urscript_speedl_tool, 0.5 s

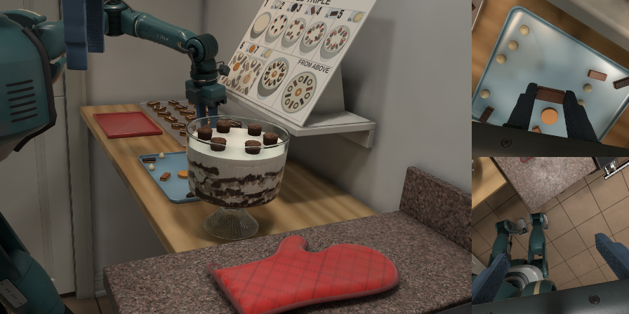R -171 92 582, 0 100 1, 10 1 -99, 110. L -48 370 1206, 11 99 9, 66 0 -75, 34. Camera 487, 2 35 94, 100 -7 0

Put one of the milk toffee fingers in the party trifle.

speedl(in_tool([0.000, 0.000, 0.000, 0.00, 0.00, 0.00]), a=5) # right
rq_move(0) # right
speedl(in_tool([-0.051, 0.163, -0.163, 0.03, -0.01, -0.15]), a=5) # left
rq_move(181) # left
